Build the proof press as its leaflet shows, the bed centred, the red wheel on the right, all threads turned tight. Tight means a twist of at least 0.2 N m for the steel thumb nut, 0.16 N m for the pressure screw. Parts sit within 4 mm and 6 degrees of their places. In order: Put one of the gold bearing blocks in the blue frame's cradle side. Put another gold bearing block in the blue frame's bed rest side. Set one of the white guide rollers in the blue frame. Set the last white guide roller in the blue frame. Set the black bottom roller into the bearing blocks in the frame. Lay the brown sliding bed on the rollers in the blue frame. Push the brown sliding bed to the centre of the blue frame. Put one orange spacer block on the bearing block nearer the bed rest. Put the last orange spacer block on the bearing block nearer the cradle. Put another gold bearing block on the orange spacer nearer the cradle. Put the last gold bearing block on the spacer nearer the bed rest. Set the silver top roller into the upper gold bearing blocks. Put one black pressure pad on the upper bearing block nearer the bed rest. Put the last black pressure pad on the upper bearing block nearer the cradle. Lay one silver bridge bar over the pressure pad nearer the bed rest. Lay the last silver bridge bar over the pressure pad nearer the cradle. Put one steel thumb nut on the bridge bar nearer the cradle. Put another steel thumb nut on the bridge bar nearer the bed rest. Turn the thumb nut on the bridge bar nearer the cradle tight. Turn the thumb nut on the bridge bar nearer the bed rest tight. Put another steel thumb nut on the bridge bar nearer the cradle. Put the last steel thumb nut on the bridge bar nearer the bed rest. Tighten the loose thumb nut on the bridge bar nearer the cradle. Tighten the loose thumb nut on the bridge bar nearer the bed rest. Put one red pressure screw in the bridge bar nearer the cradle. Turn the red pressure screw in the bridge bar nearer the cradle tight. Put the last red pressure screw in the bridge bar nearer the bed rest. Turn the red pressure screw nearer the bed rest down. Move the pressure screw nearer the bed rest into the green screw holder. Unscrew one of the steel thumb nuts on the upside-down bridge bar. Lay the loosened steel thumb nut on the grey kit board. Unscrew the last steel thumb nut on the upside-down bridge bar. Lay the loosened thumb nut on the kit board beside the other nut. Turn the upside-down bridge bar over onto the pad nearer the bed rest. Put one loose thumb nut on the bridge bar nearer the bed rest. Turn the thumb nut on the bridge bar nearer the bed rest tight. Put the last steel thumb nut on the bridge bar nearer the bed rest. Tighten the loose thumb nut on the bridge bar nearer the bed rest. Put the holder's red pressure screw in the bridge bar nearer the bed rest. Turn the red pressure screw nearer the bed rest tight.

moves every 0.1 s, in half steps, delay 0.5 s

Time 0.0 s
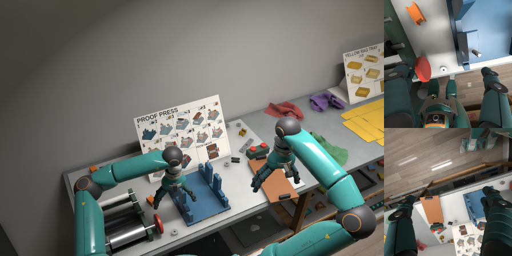C539 R571719446499600500402499483126t500425646i512574647m488574647e606686384 L484763463500600501598500519126t500575645i512426647m488426647e415722441

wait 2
R504502500
R511504501501500503500
R514506502502498505500
R519508502501498507500
R522512504501496507500
R525516507500496509500
R527522508502494510500e533538509
R526526510502492510500e536544513
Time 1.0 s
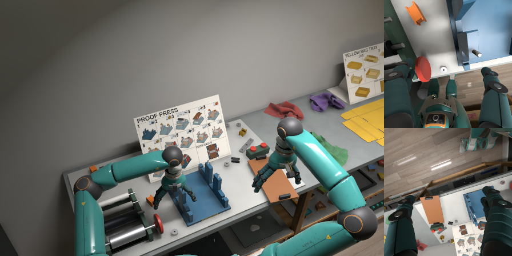C539 R573720446498600500402498482126t500425646i512574647m488574647e607687384 L484763463500600500598500519126t500575645i512426647m488426647e415722441

R522530515500490509500e534544518
R516532518499486511500e531546523
R508534519500484509500e528548529
R502536523501482507500e523546535
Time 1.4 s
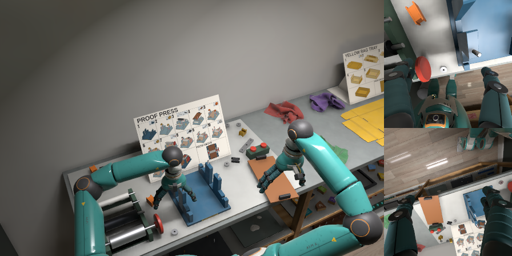C539 R578723448491600501402491480126t500425646i512574647m488574647e612693384 L484763463500600501598500519126t500575645i512426647m488426647e415722441

R494536526501480507500e520546543
R485534528500476504500e515542549
R477532529501474503500e506534554
R472528531501474498500e500528555
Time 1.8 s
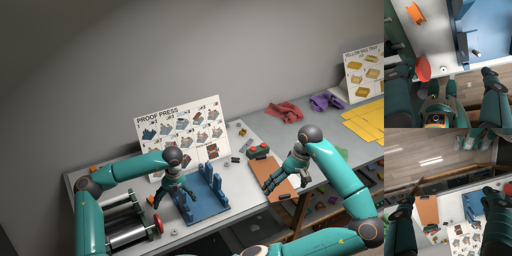C539 R582730451483598500406483471126t500425646i512574647m488574647e620703388 L484763463500600501598500519126t500575645i512426647m488426647e415721441

R467522528502474496500e495520557
R463518527503472495500
R462514524503472493500
R463510522504474491500e480500546
